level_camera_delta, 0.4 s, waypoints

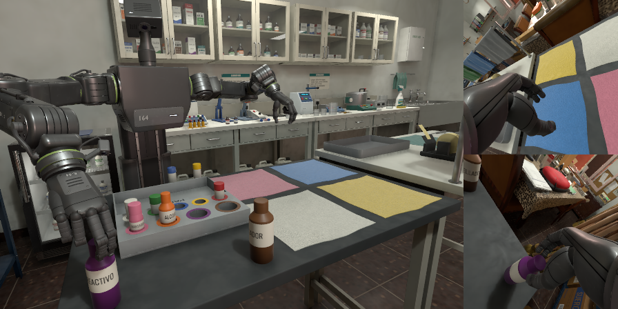R -214 219 351, 0 100 0, 73 0 -68, 39, tips 13 14 104, 20 65 105, 6 65 105, -8 34 55, -18 33 50. L 199 115 1014, 0 100 0, -84 0 55, 42, tips 12 -12 104, 20 -67 105, 5 -67 105, -9 -33 56, -18 -33 50. Base. Camera 327, -1 23 97, 100 4 0

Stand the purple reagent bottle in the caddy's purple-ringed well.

R500500500500500500490t500505500i500494500m500495500r500500499l500500500 L500500500500500500499t500500500i500501500r500500500l500500500
